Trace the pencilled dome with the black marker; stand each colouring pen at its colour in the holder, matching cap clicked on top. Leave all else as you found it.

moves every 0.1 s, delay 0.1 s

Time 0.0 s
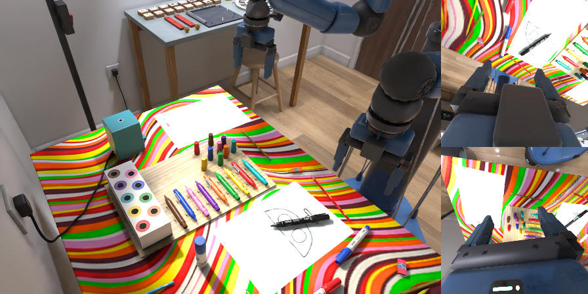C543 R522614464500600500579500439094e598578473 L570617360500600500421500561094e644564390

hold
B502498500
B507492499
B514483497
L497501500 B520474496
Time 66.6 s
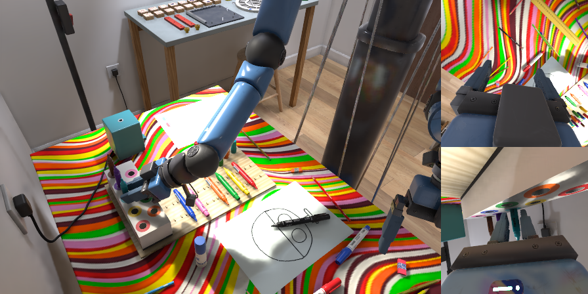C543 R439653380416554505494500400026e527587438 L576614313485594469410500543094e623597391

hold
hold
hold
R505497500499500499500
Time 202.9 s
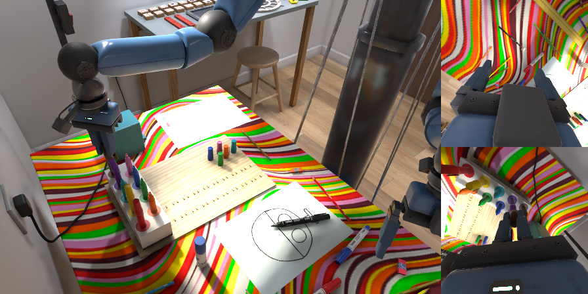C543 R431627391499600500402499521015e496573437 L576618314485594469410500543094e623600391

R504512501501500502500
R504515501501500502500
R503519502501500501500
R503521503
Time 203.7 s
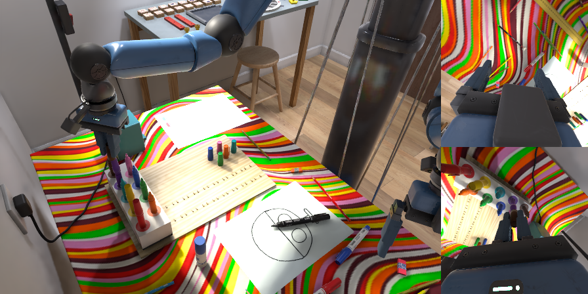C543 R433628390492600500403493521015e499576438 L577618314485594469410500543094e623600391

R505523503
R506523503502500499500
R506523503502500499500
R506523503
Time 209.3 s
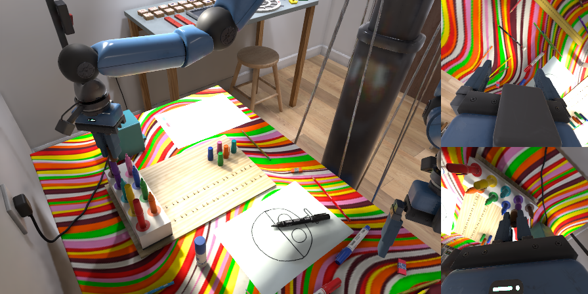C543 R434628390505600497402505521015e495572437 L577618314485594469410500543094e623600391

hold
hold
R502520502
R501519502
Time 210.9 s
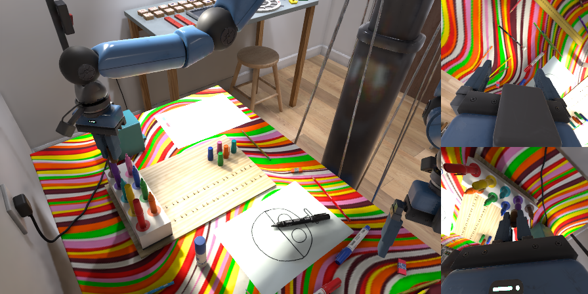C543 R434629390505600497402505521015e495572437 L577618314485594469410500543094e623601391

R500495501
R495495507
R490497515500500502500
R485503522
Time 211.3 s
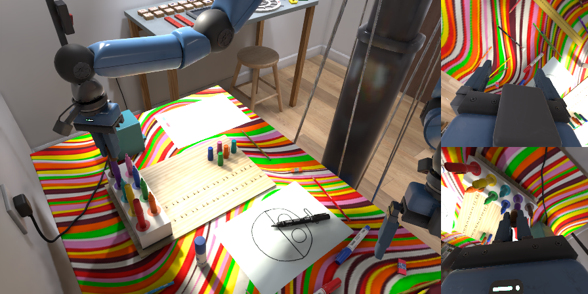C543 R432628391507600498402507521015e494572438 L576618313485594469410500543094e623601391

R481509525501500502500
R485512519501500502500
R492512510
R497508504
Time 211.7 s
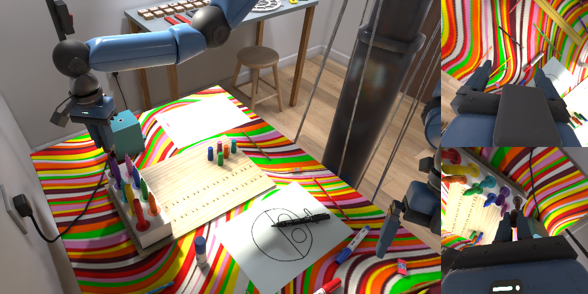C543 R426631400504600499402504521015e492573442 L576618314485594469410500543094e623601391

hold
hold
hold
hold
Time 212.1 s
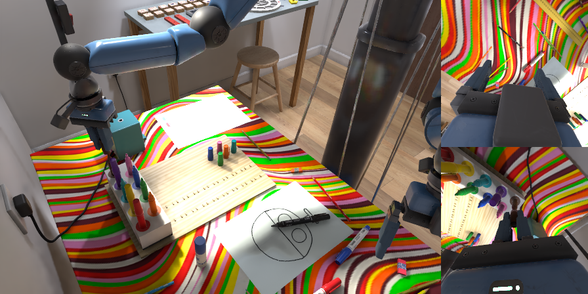C543 R425633401503600499402504521015e492573442 L576618313485594469410500543094e623601391

hold
R501506499500500502500
R502511499500500504500
R501512500
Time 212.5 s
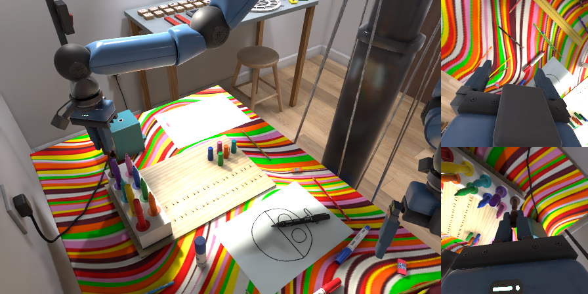C543 R425634401502600499402503521015e493573442 L576618314485594469410500543094e623601391

R500510500500500501511
R500507499
hold
R499500500
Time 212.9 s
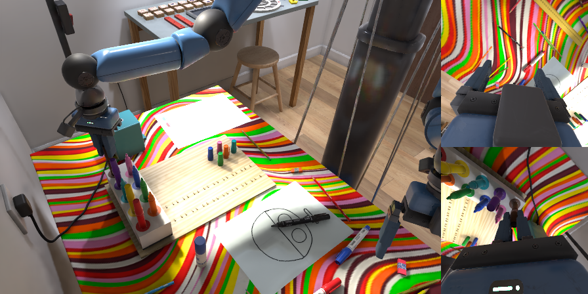C543 R426639401500600500402500521015e494574442 L576618314485594469410500543094e623601391

hold
R500500500
hold
hold
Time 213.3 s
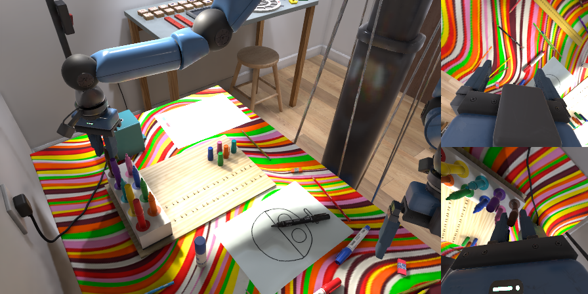C543 R425639401500600499402500521026e494574442 L576618314485594469410500543094e623601391

hold
hold
hold
R501499500
hold
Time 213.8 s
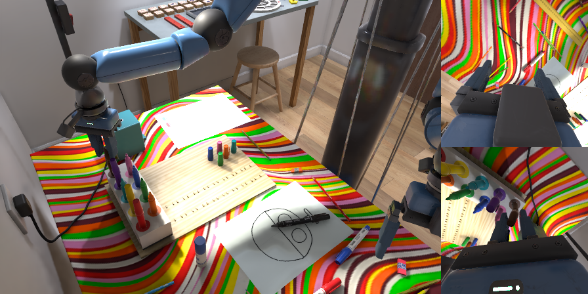C543 R425639401500600499402500521026e494574442 L576618314485594469410500543094e623601391

hold
hold
R500492500
R500483501500499500497
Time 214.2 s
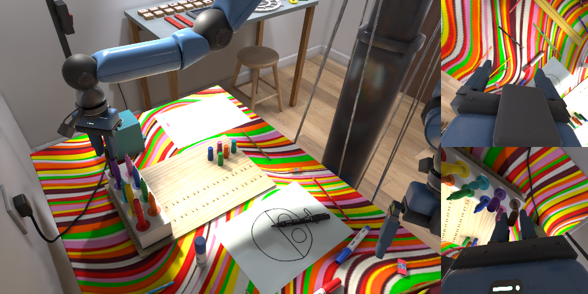C543 R426639401500600499402500521026e494574442 L576618314485594469410500543094e623601391

R501478503500495500500
R503478506500491500500
R507488512500487500500
R512500517500485500500
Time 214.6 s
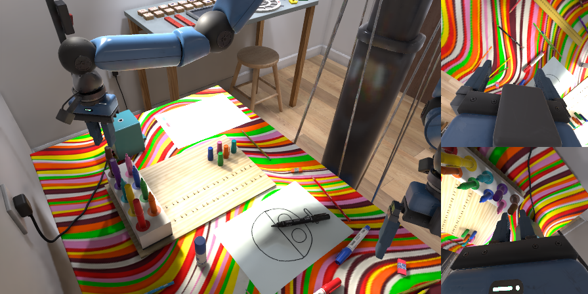C543 R426629403499600499401500511023e495576443 L576618313485594469410500543094e623601391

R523509520501485500500
R534514521501487499500
R541516521500488499500
R543515521500489500500
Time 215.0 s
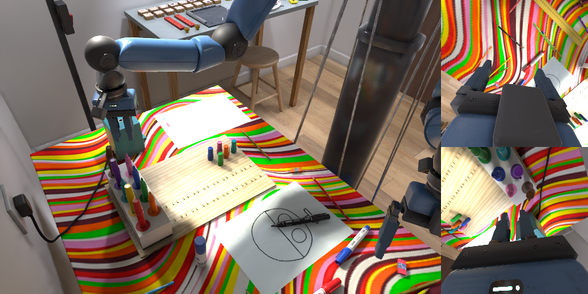C543 R438634411500600500401500490023e505586450 L576618314485594469410500543094e623601391

R544516522500489500500
R544516522500489500500
R543516522500489499500
R543517522501488499500
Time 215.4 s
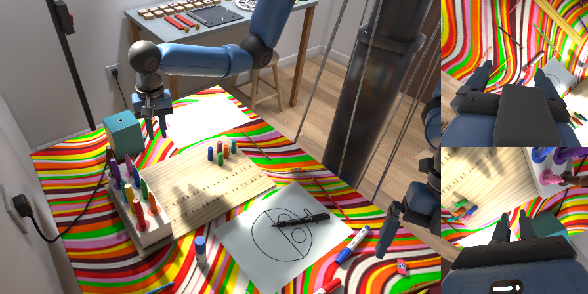C543 R458641421500600499404499473023e523597460 L576618314485594469410500543094e623601391

R543517522501488500500
R543516522500489500500
R544515522500489500500
R544516521500489500500
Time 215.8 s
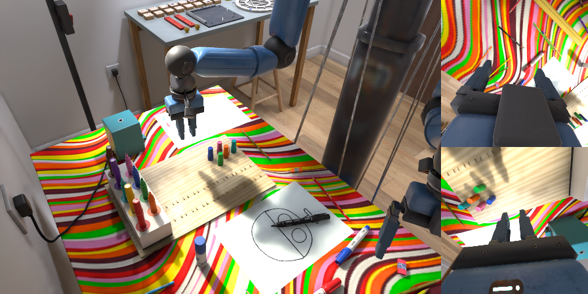C543 R477648430500600500410499456023e542602471 L576618314485594469410500543094e623601391

R543516516500489499500
R540516510500490499500
R530514506500492500500
R519512503500494500500
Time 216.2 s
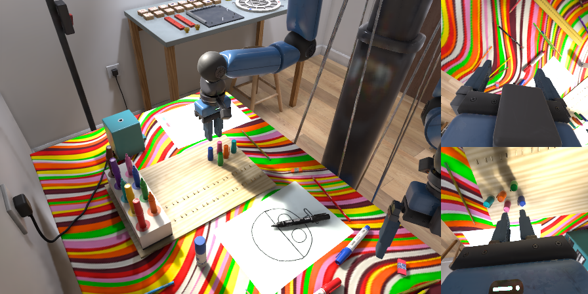C543 R493654436500600500418500443023e559602482 L576618314485594469410500543094e623601391

R509507501
hold
hold
hold
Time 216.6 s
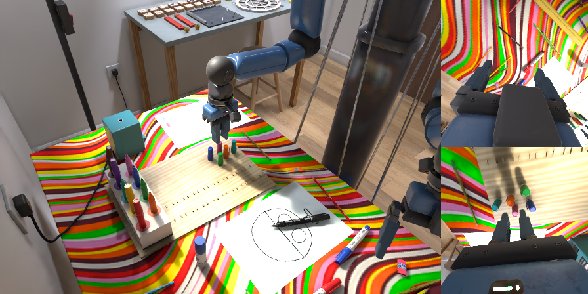C543 R498657437500600500421500439023e562601485 L576618314485594469410500543094e623601391

hold
R499510500
R499519500
R499521500
R499518500
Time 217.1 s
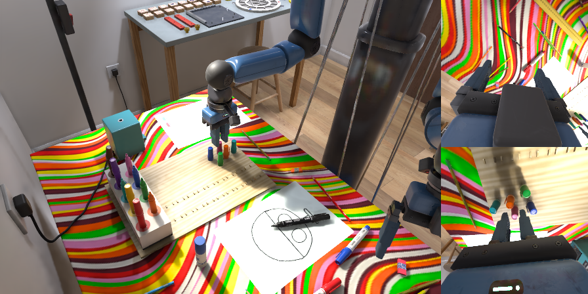C543 R498662437500600500421500439023e562601485 L576618314485594469410500543094e623601391

R500512500
R500505500
R500501500
hold
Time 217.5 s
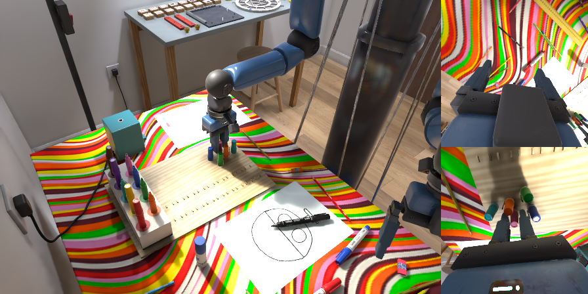C543 R498667437500600500421500439023e562601485 L576618314485594469410500543094e623601391

R501500500500500500490
hold
hold
hold
hold
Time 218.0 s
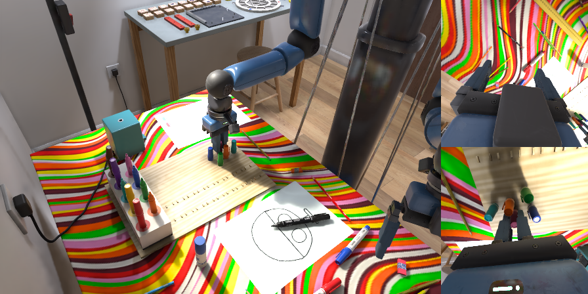C543 R498667437500600500421500439016e562601485 L576618314485594469410500543094e623601391

hold
R500506501500500500496
R500509501500500500490
R500496501
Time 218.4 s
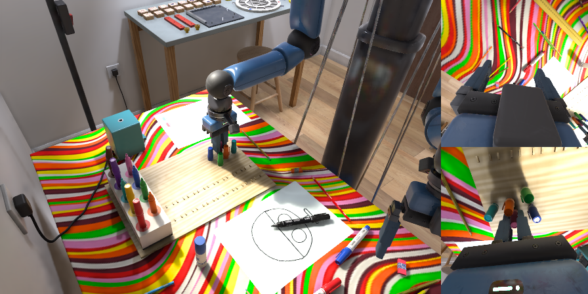C543 R498668437500600500421500439015e562601485 L576618314485594469410500543094e623600391

R499480500500499500500
R494465497500497500500
R489462494501495500500
R478468488501493500500
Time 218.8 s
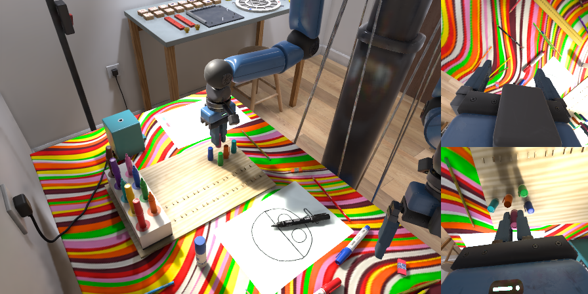C543 R497660436500600499422499437015e562601484 L576618314485594469410500543094e623601391

R467476481500490499500
R460480478500489499500
R457482478500489500500
R458482478500488500500
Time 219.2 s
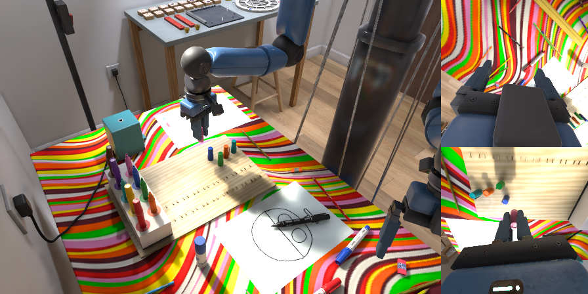C543 R484648429500600500431500427015e548602474 L576618314485594469410500543094e623601391

R460481478500488500500
R460480478500489501500
R460481478500489501500
R460481478500489500500
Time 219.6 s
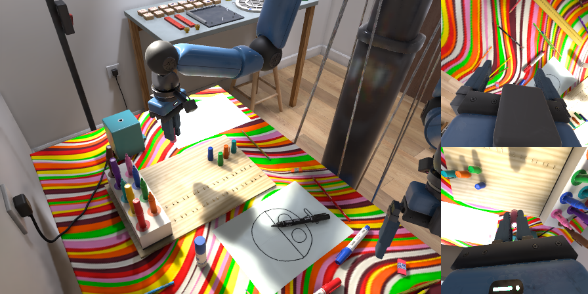C543 R465639420500600500445501416015e530599463 L576618314485594469410500543094e623601391

R459481478500488500500
R459481478499488501500
R459481478499489501500
R459481479500489500500
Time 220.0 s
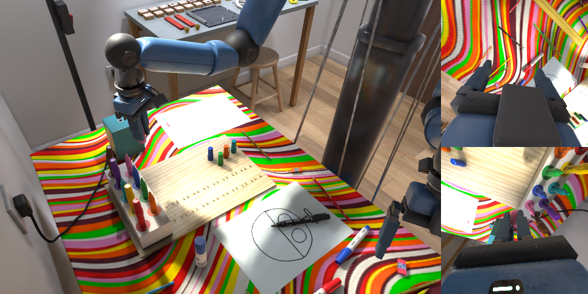C543 R445630409500600500463500407015e513591452 L576618313485594469410500543094e623601391

R461482480500489500500
R470488484499491501500
R480495489499494501500
R490498494
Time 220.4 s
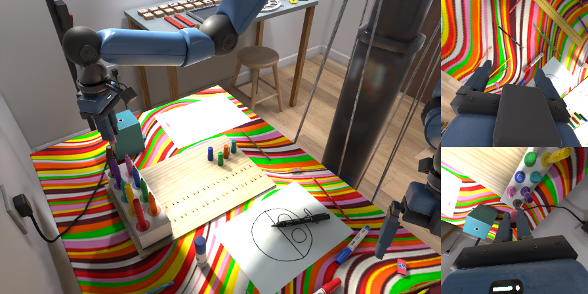C543 R430624401500600500477500403015e498578443 L576618313485594469410500543094e623601391

R497499498500499500500
hold
hold
hold
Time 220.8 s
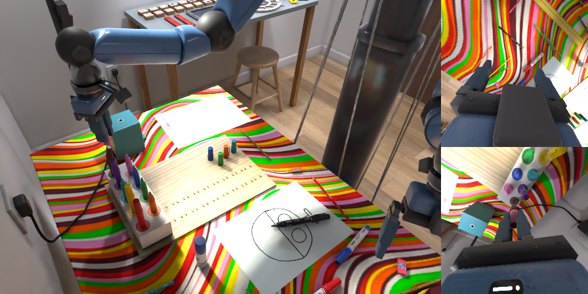C543 R428624400500600500479500402015e495575442 L576618314485594469410500543094e623601391

hold
hold
R501504500
R501508500
